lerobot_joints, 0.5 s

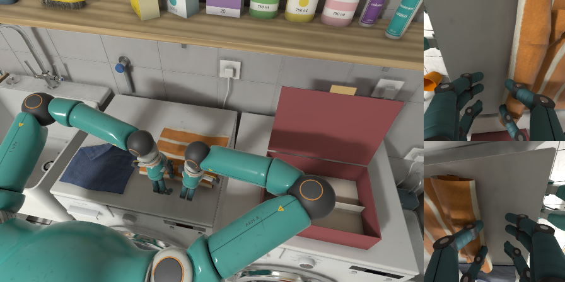R joints 132 85 -96 136 -80 65 78, 399 -161 46, 11 19 -98, -99 4 -10, 37, tips 0 -27 145, 12 27 146, -12 27 147. L joints 132 38 -85 111 -83 70 102, 402 -86 47, 11 -19 -98, 99 1 11, 36, tips 0 27 146, 12 -26 147, -12 -26 147. Torso joints 373. Base. Camera -37 -333 835, 63 14 -76, 21 -98 0
{"right_j1.pos": 131.7, "right_j2.pos": 85.2, "right_j3.pos": -95.5, "right_j4.pos": 135.7, "right_j5.pos": -79.6, "right_j6.pos": 65.1, "right_j7.pos": 78.0, "right_grip.pos": 29, "right_thumb_x.pos": 0.0, "right_thumb_y.pos": -27.3, "right_thumb_z.pos": 145.4, "right_index_x.pos": 11.5, "right_index_y.pos": 26.5, "right_index_z.pos": 146.4, "right_middle_x.pos": -11.5, "right_middle_y.pos": 26.6, "right_middle_z.pos": 146.6, "left_j1.pos": 132.1, "left_j2.pos": 37.7, "left_j3.pos": -85.2, "left_j4.pos": 110.9, "left_j5.pos": -83.5, "left_j6.pos": 69.6, "left_j7.pos": 101.9, "left_grip.pos": 29, "left_thumb_x.pos": 0.0, "left_thumb_y.pos": 26.9, "left_thumb_z.pos": 145.6, "left_index_x.pos": 11.5, "left_index_y.pos": -26.4, "left_index_z.pos": 146.5, "left_middle_x.pos": -11.5, "left_middle_y.pos": -26.0, "left_middle_z.pos": 146.6, "t1.pos": 372.8, "forward.pos": 0.0, "left.pos": 0.0, "turn_left.pos": 0.0}

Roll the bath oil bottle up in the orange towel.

{"right_j1.pos": 132.6, "right_j2.pos": 81.1, "right_j3.pos": -96.4, "right_j4.pos": 123.2, "right_j5.pos": -75.2, "right_j6.pos": 66.4, "right_j7.pos": 68.8, "right_grip.pos": 29, "right_thumb_x.pos": 0.0, "right_thumb_y.pos": -28.0, "right_thumb_z.pos": 145.6, "right_index_x.pos": 11.5, "right_index_y.pos": 26.7, "right_index_z.pos": 146.6, "right_middle_x.pos": -11.5, "right_middle_y.pos": 26.7, "right_middle_z.pos": 146.9, "left_j1.pos": 131.0, "left_j2.pos": 37.6, "left_j3.pos": -84.3, "left_j4.pos": 99.7, "left_j5.pos": -80.6, "left_j6.pos": 72.0, "left_j7.pos": 90.3, "left_grip.pos": 29, "left_thumb_x.pos": 0.0, "left_thumb_y.pos": 27.2, "left_thumb_z.pos": 145.7, "left_index_x.pos": 11.5, "left_index_y.pos": -27.1, "left_index_z.pos": 146.4, "left_middle_x.pos": -11.5, "left_middle_y.pos": -26.3, "left_middle_z.pos": 146.7, "t1.pos": 371.5, "forward.pos": 0.0, "left.pos": -0.1, "turn_left.pos": 0.0}
